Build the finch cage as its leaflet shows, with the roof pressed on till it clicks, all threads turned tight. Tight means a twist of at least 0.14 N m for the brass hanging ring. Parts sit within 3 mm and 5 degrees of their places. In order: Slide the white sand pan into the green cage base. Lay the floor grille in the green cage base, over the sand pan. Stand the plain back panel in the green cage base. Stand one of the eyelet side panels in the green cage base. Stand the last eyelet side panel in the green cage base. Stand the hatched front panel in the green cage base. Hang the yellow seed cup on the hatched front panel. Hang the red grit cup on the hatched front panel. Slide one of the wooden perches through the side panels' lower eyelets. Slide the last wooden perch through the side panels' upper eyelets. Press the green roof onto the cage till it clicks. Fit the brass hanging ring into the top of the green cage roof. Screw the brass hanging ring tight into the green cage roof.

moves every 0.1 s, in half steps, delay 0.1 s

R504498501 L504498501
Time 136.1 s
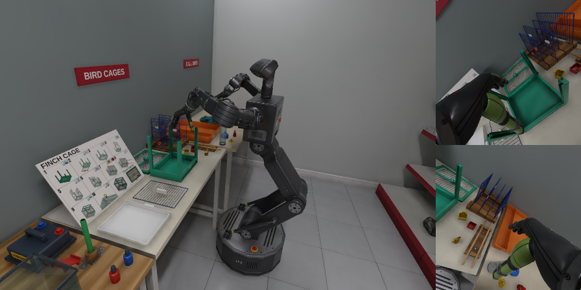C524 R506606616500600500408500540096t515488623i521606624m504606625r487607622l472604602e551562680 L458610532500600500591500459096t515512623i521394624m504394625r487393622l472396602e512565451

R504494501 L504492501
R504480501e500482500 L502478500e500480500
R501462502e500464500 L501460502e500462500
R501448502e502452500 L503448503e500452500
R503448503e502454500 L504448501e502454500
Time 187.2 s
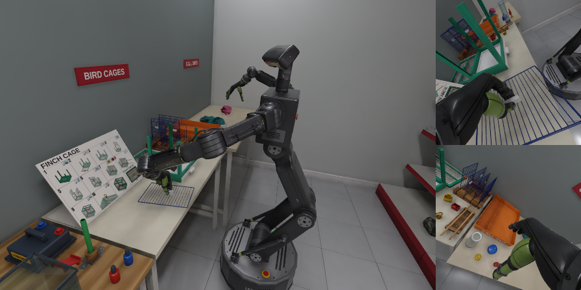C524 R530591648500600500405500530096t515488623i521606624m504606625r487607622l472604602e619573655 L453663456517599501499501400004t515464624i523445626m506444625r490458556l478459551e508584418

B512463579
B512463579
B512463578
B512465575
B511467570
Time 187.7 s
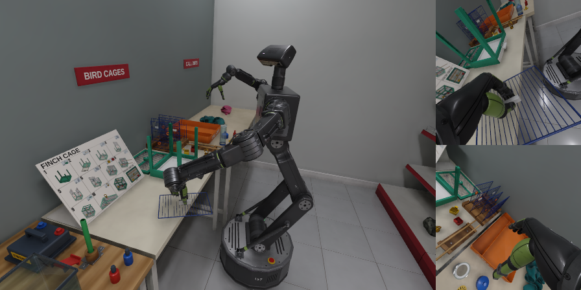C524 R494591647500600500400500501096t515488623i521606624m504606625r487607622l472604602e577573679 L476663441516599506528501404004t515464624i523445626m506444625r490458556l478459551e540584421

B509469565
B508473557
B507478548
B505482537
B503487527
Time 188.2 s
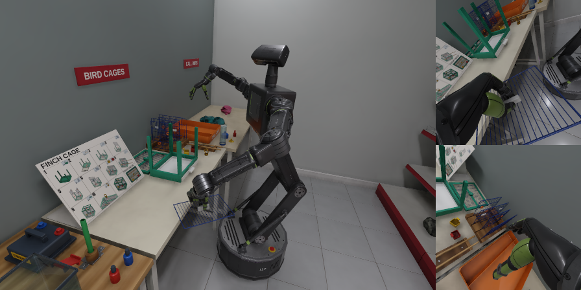C524 R468591639500600499402500480096t515488623i521606624m504606625r487607622l472604602e546573688 L496663434515599509548501412004t515464624i523445626m506444625r490458556l478459551e561584427

B502493516
hold
hold
hold
hold
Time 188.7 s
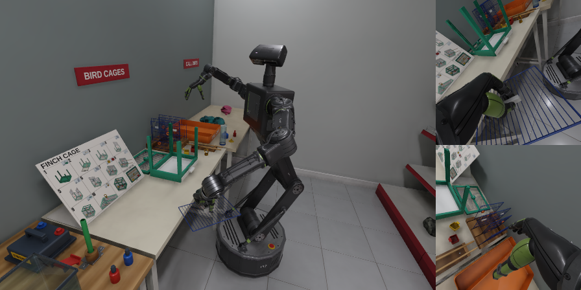C524 R464591637500600500403500476096t515488623i521606624m504606625r487607622l472604602e541573689 L499663433514599510551501414004t515464624i523445626m506444625r490458556l478459551e564584428

hold
L494478517500496502500
L484458533499492504500
L476438550501488504500
L474428560501484506500
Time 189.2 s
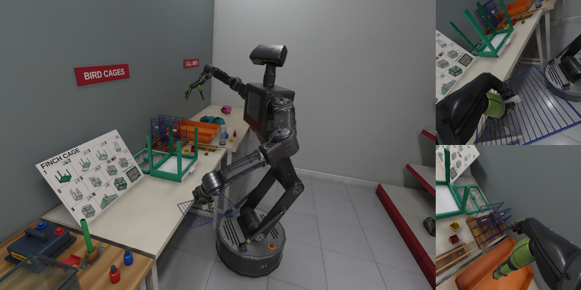C524 R464591637500600500403500476096t515488623i521606624m504606625r487607622l472604602e541573689 L497658438512599510554502416004t515464624i523445626m506444625r490458556l478459551e567580427

L470422565501484506500
L468420565503484507500
L466420566503484507500
L468422566501484506500e503472497
L468420566501484506500e498470501
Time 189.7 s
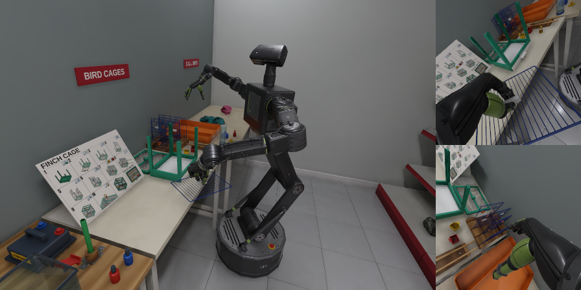C524 R464591637500600500403500476096t515488623i521606624m504606625r487607622l472604602e541573689 L488638455505599512566506425004t515464624i523445626m506444625r490458556l478459551e571574426

L468420565503482507500e496474501
L468420565503482507500
L470422565501484506500
L468422565500484508500
L469424563503484507500
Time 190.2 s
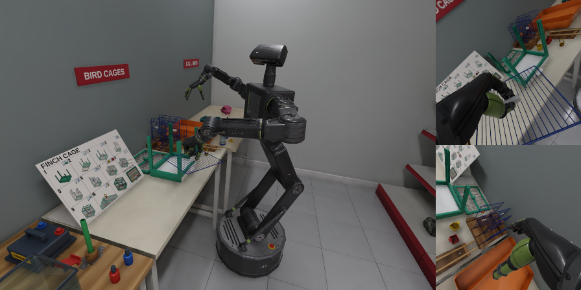C524 R464591637500600500403500476096t515488623i521606624m504606625r487607622l472604602e541573689 L479617473497599513576510436004t515464624i523445626m506444625r490458556l478459551e567567427

L472436557503486507500
L478452550501488504500e473470510
L478464550501488504500t504473488i497516492r500499500l500499500
L475470554499490504500
L472474559499490506500
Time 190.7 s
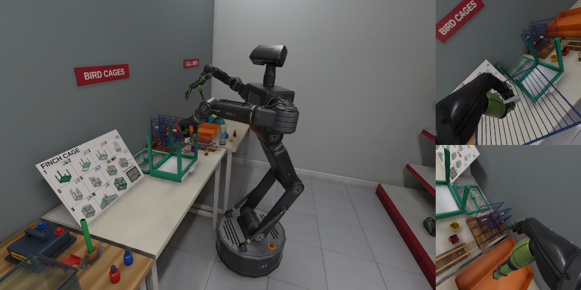C524 R464591637500600500403500476096t515488623i521606624m504606625r487607622l472604602e541573689 L471603488491599513583515446004t515464624i524445626m506444625r490457556l478458551e558560430

L468476566499488506500
L463478578499486506500e438462535
L457478587501484506500e427456549
L456478592500482508500
L456478592498482508500
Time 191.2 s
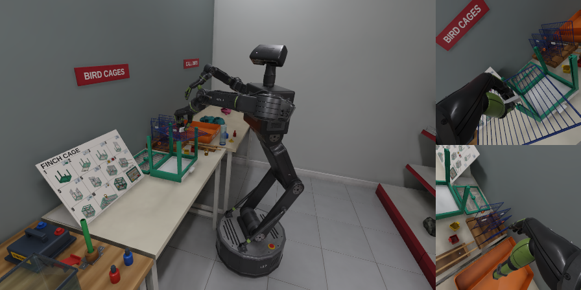C524 R464591637500600500403500476096t515488623i521606624m504606625r487607622l472604602e541573689 L460598508485598511588518456004t515464624i524445625m506444625r490457556l478458551e541550441

L456478590498484508500
L457482587498484508500
L464488574501486506500e443482567
L474498560501488506500e455486559
L479512544499490506500
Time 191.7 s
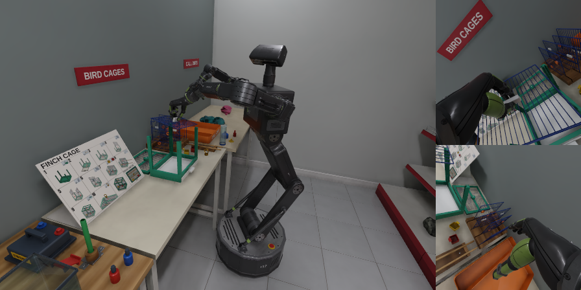C524 R464591637500600500403500476096t515488623i521606624m504606625r487607622l472604602e541573689 L448594531478597507592523468004t515464624i524445625m506444625r490457556l478458551e525544459

L486524534499492504500
L494518517
hold
hold
hold
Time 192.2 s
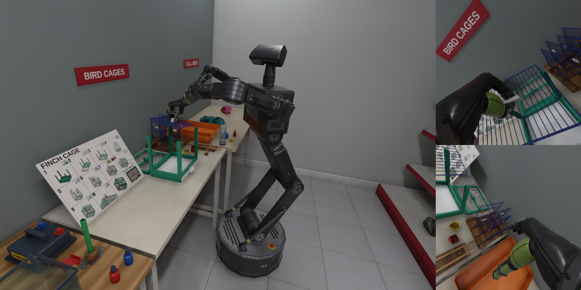C524 R464591637500600500403500476096t515488623i521606624m504606625r487607622l472604602e541573689 L445598537476597505593524473004t515464624i524445625m506444625r490457556l478458551e521546463

hold
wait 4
L503498497
hold
hold
L505496497t505472488i497515494
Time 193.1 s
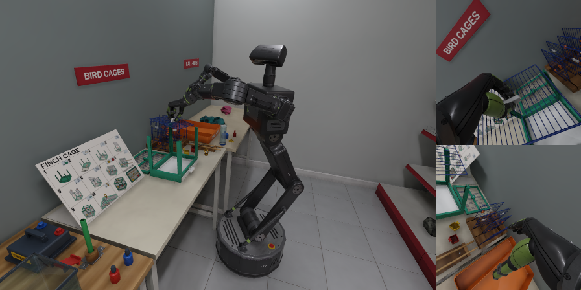C524 R464591637500600500403500476096t515488623i521606624m504606625r487607622l472604602e541573689 L445599537476597505593524472004t515464624i524445625m506444625r490457556l478458551e521546463

hold
L504504499501498502500
L508518500503496505500
L510538500503496507500
L506556499
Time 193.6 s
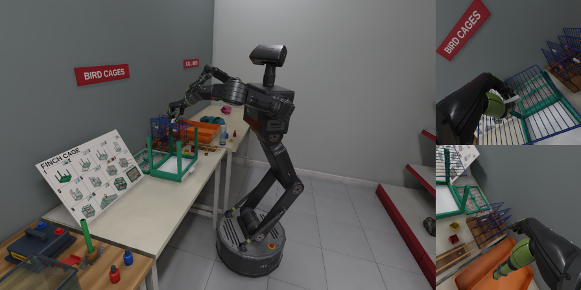C524 R464591637500600500403500476096t515488623i521606624m504606625r487607622l472604602e541573689 L446601537474596506593527474004t516464624i526445626m506444625r490457556l478458551e520549462

L504570499e485544501
L502574499502500500500e485546505
L502572500e487546503
L504572501e486552507
L504564501e491544504
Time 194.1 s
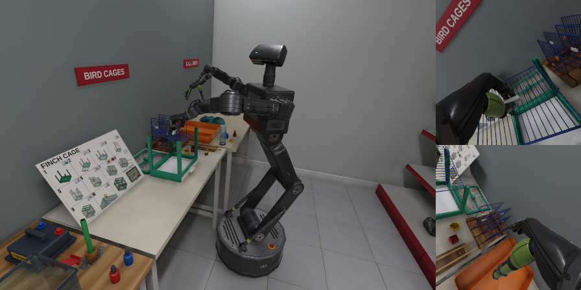C524 R464591637500600500403500476096t515488623i521606624m504606625r487607622l472604602e541573689 L446621537473596507593528475004t516464624i526446626m506444625r490457556l478458551e517562462

L504550499
L504530499
hold
L502500499
hold
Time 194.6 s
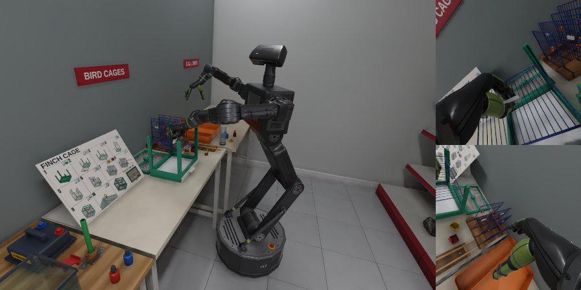C524 R464591637500600500403500476096t515488623i521606624m504606625r487607622l472604602e541573689 L446631537473596506593528476004t516464624i526446626m506444625r490457556l478458551e516567463

hold
hold
L501510496503498495500
L500526492508498485500
L498542491510500476500
L494550492513502470500
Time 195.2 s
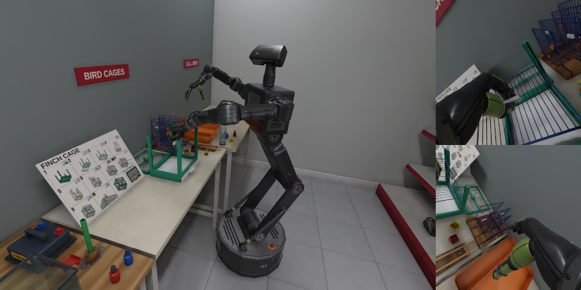C524 R464591637500600500403500476096t515488623i521606624m504606625r487607622l472604602e541573689 L446635537480597510595522477004t516464624i526446626m506444626r490457556l478458551e515569463

L493556496513502470500e487510522
Re502496500 L495560497510502476500e486514525
L498566500505502487500e489526522
L502572499
L502556499t506472488i494516493
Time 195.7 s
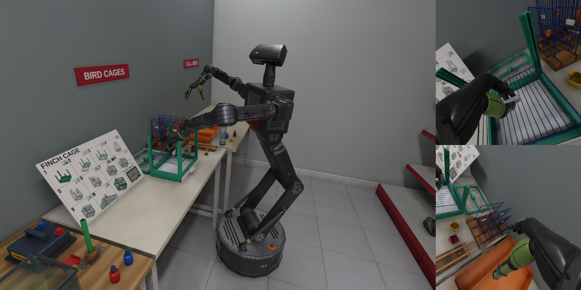C524 R464591637500600500403500476096t515488623i521606624m504606625r487607622l472604602e541573689 L445652536501598518597504476004t516464624i526445626m506444625r490457556l478458551e513575468

L502542499
L502532500
L502528500
L502514500
hold
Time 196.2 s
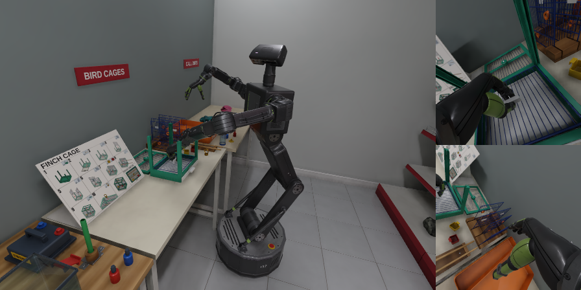C524 R464591637500600500403500476096t515488623i521606624m504606625r487607622l472604602e541573689 L445663537500598518597504476004t516464624i524445626m506444625r490457556l478458551e512583470

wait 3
L502498499t504479492i497513495m499510495
Lt501493498i499504499m500504499
Lt500501500i500499500m500499500
Lt500503500i500497500m500497500
Lt501504499i500495499m500495499
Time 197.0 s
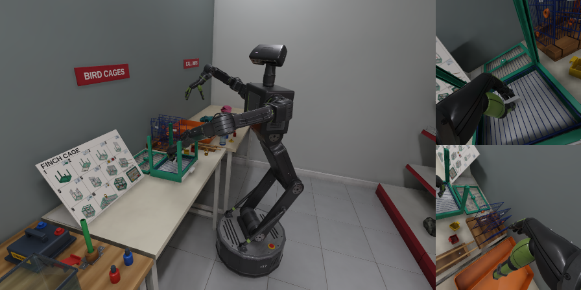C524 R464591637500600500403500476096t515488623i521606624m504606625r487607622l472604602e541573689 L444663537500598518597504476008t515466625i524444626m506443626r490457556l478458551e512583470

Lt500508499i500489499m500491499r500502503l501502502
Lt500505500i500492500m500493500r500503504l500501503
Lm500496500r500502506l500501504
Ll500501503
Li500501500r500500503l501502504
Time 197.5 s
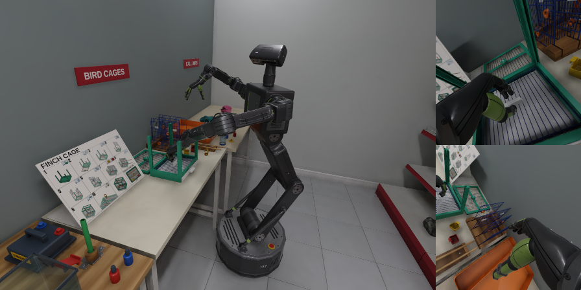C524 R464591637500600500403500476096t515488623i521606624m504606625r487607622l472604602e541573689 L444663537500598518597504476023t515472624i524434626m506434625r490460561l478459555e512583470

Lr500500502
Lr500500502l501501503
Lr500500502
Lr500500502
Rr500499500
Ri501500500m501500500r500480501l501492504
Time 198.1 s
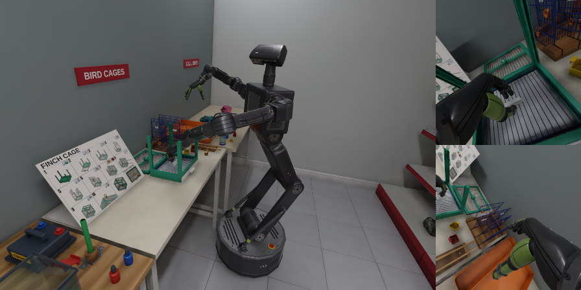C524 R464591637500600500403500476096t515488623i521606624m504606625r487607622l472604602e541573689 L444663537500598518597504476023t515472624i523435626m506434625r490460566l479462559e512583470

Ri502500500m502500500r501448487l503463506
Ri502500500r502438457l507439486
Rr502459447l506447460
Rr502486461l505474456
Rr501499488l501496474
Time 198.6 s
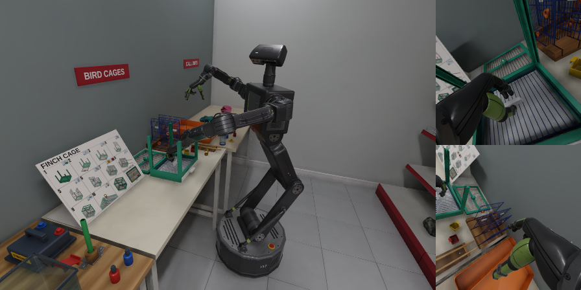C524 R464591637500600500403500476096t515488623i523606624m506606625r490540571l479538571e541573689 L444663537500598518597504476023t515472624i523435626m506434625r490460566l479462559e512583470

Rr500500498
Rt500505501i500492501m500494500r500500497l500501495 L502492499
R500498498500498502500t500512501i500485501m500488500 L502468499
R498500500500496502500t500513501i501486501m500488500l500500497 L503436497e500450490
R498502500500496502500t500513500i501489500m500488500 L503400497
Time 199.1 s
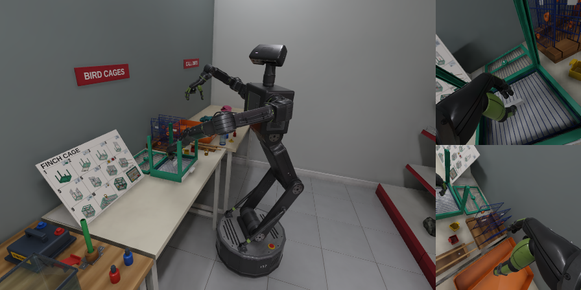C524 R464591637499600499403499475080t515498624i523592626m506596625r490540566l479539560e542573689 L444657536500598518597505476023t515472624i523435626m506434625r490460566l479462559e513578468

R498502500500496502500t500512500i500489500m500488500 L505376497
R496502499500494502500t500513500i500489500m500488500 L505362497e514410485
R494504499498494501500t500513500i500489500m500488500 L503360495500500498500e517412490
R494504499497494503500t500511500i500488500m501488500 L503360495e520420492
R492504500499492504500t500510500i500487500m501488500 L509364490e523432491
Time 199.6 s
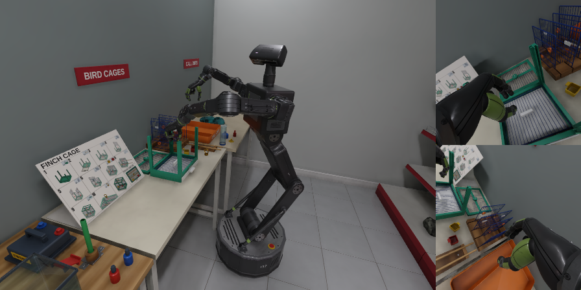C524 R462593637498600498405497470044t515517624i524575626m506577625r490540566l479539560e542573689 L445622536500598518597504476023t515472624i523435626m506434625r490460566l479462559e517555464

R490506500499488504500t500509500i500487500m500488500 L527388465498496500500e540438470
R488510499497486505500t500509500i500494500m500489500 L549420431496490499500
R484512500496484507500t500509500i500496500m500495500 L567450405497486497500
R480514499496482509500t500504500m500496500 L579470391497484497500
R475518500496480509500m500499500 L582482386494484499500e594490423
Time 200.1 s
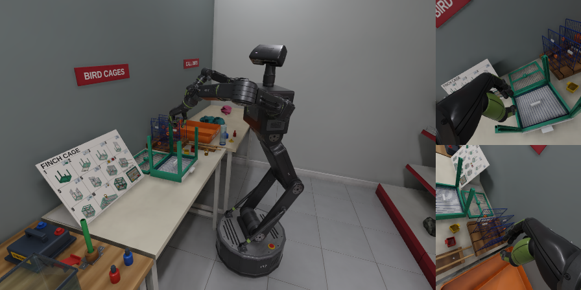C524 R457596637493600494410491457018t515530625i524563626m507564626r490540566l479539560e543573689 L458602517499599516599503485023t515472624i523435626m506434625r490460566l479462559e534545449

R473518502494478509500t500507498i499495498m500494498r500501499l500500499 L582484386492484498500e598494433
R470522503494474509500t500502500i500499500m500499500r500501500l501500500 L582482388493484496500e603506436
R468524505493472511500l501500500 L582482388495484497500e608520441
R465526502493472511500r500500501l500500501 L582484386495482497500e613530448
R463526502493470511500i500501500 L580484385493482496500e615540455
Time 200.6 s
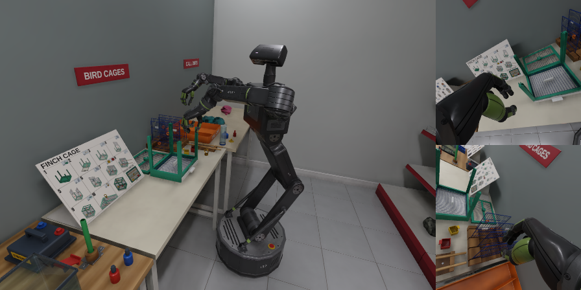C524 R447602638486598486424481438015t515532624i524561626m506561625r490541566l479539560e540573689 L480597487498600510600502500023t515472624i523435626m506434625r490460566l479462559e563547432

R460528503493468513500 L581484383493484496500e613548467
R460530505492466515500 L582484386493484496500
R458532505492466515500 L582482386492484498500
R456532504492464515500 L582482386492484498500
R456530504492466515500 L579484389495484497500
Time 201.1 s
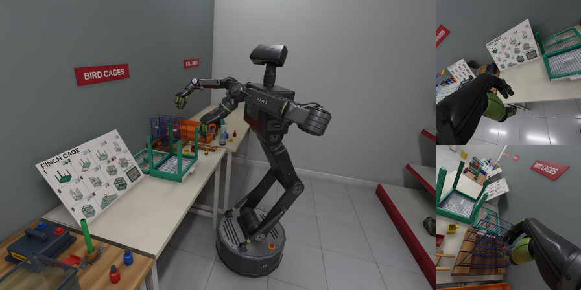C524 R435611639481595474449468420015t515532624i524562626m506562625r490540566l479539560e528572685 L501593457498600503599501515023t515472624i523435626m506434625r490460566l479462559e592565426

R460526505493468513500 L571484398495484497500
R466524504495472511500 L556488419495488497500
R469520503495476511500 L540490444497492497500
R475516502496480509500 L522494468
R481512502497484505500 L509498490498498500500
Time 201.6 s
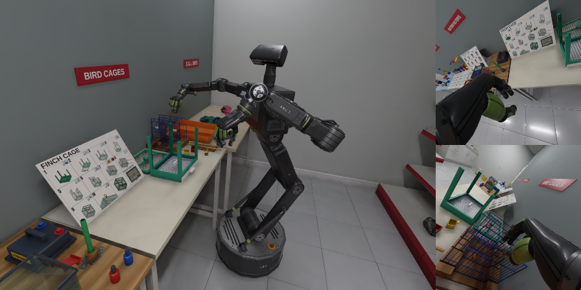C524 R425617639479591464473459413015t515532624i524562626m506562625r490540566l479539560e512574677 L514590439500600501597500524023t515472624i523435626m506434625r490460566l479462559e603576428

hold
R500500502500498502500
hold
hold
hold
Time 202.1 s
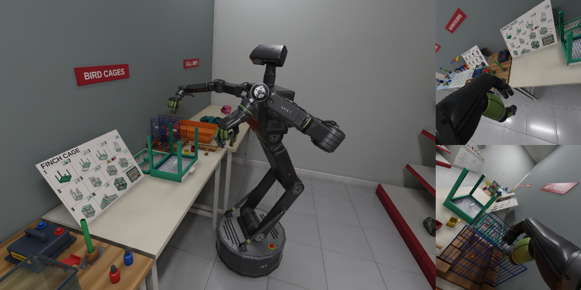C524 R424618640479590462478458412015t515532624i524562626m506562625r490540566l479539560e509574675 L514590439500600500597500524023t515472624i523435626m506434625r490460566l479462559e604576428

hold
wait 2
L502498500
hold
hold
R500512492 L502498500
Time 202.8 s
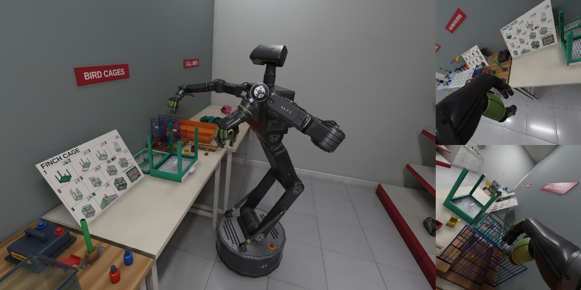C524 R424618639479590462477458412015t515532624i524562626m506562625r490540566l479539560e509574675 L514590439500600500597500524023t515472624i523435626m506434625r490460566l479462559e603576428

R497526485e493522494
R499534487e493528494
R501536496e495526495
R500530498501500502500e497520495
R502526499
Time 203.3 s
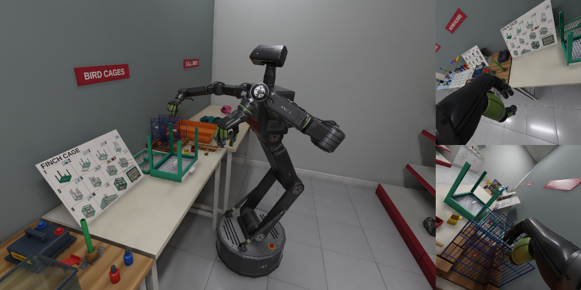C524 R423627637479590463477458412015t515532624i524562626m506562625r490540566l479539560e508580674 L514590439500600500597500524023t515472624i523435626m506434625r490460566l479462559e603575428

R502514500
R504504501
hold
hold
hold
Rt500506500i500494500m500495500
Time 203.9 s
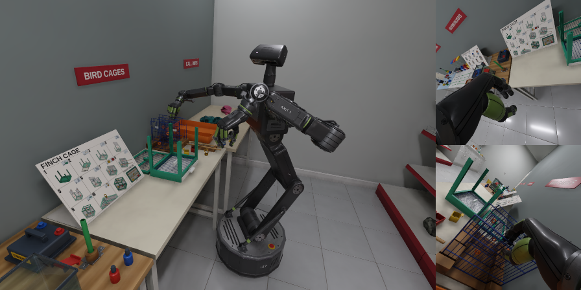C524 R423629637479590463478458412015t515532624i524562626m506562625r490540566l479539560e508581674 L514590439500600500597500524023t515472624i523435626m506434625r490460566l479462559e603576428

hold
Ri500494500m500494500
Rt500505500i500494500m500494500
Rt500505500i500494500m500494500
Rt500505500
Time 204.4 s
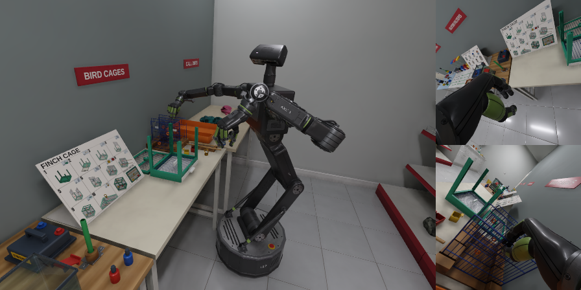C524 R423629637479590463478458412000t515539625i524554626m507553626r490540566l479539560e508581674 L514590439500600500597500524023t515472624i523435626m506434625r490460566l479462559e603575428

Rt501503498i499497498m500499498r500500499l500500499
Rt501507497i498495497m500499498r500500497l501500497
Rt501506497i499497498
Ri500499500r500500497l501500497
Rt501504499r500500497l500500498
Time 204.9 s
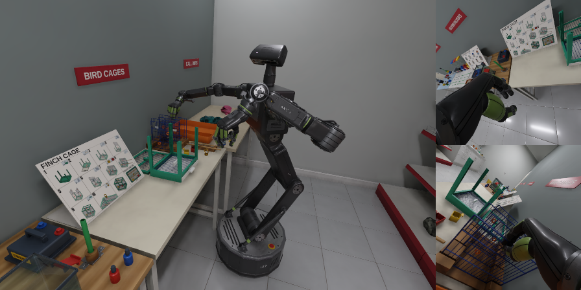C524 R423629637479590463478459412000t515540624i524552625m507552625r490540563l479539557e508581674 L514590439500600500597500524023t515472624i523435626m506434625r490460566l479462559e603575428

Rl500501498
hold
R500496498i499498499r499501498l500501499
hold
hold
R502496500
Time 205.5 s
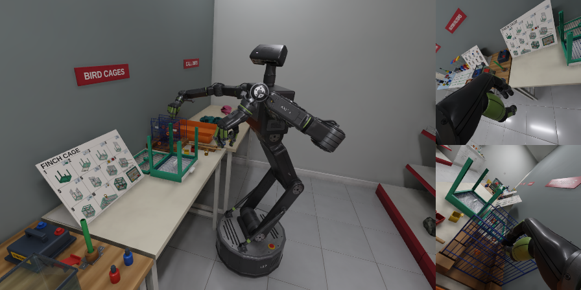C524 R423629637479590463478459412000t515540624i523552625m507552625r490541560l478540555e508581673 L514590439500600500597500524023t515472624i523435626m506434625r490460566l479462559e603575428

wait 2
R502494500
R502492500
R502486499
R502480499e501504502
R502470500e501504502
R504458501e507502504
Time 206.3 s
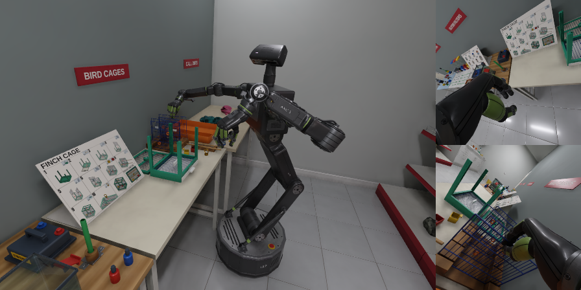C524 R423626637479590463478459412000t515540624i523552625m507552625r490541560l478540555e509581674 L514591439500600500597500524023t515472624i523435626m506434625r490460566l479462559e603576428

R502442500t501506498l500500499e501488504
R502434500t501507498m499498500r500501499
R500422498498500500500i500498499m499497499r500501498l500500498
R502410499
R500404498t500505498i499497499l501501499
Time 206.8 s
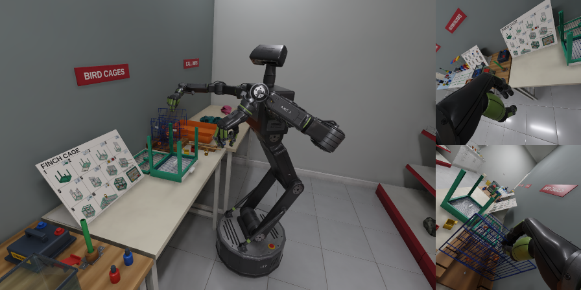C524 R423610637479590462478458412000t516541624i524552625m506552625r490542559l478541553e509577675 L514590439500600500597500524023t515472624i523435626m506434625r490460566l479462559e603576428

R501398496500502500500
R502400490500504500500i499497499
R504402484500508500500r500501499
R502410474500512502500e506472501
R502420464500516502500e507470506
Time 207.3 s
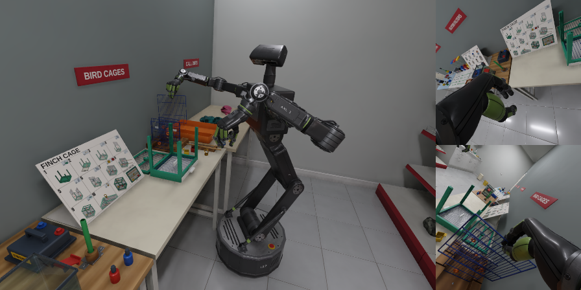C524 R423584635477590463474458413000t515541624i523551625m506551625r490542558l479541552e509570675 L514590439500600500597500524023t515472624i523435626m506434625r490460566l479462559e603576428

R505434452500522502500e514482509 Le496500501
R505444442500526502500
R507456434502530500500
R507460426500534502500
R507470419500538502500
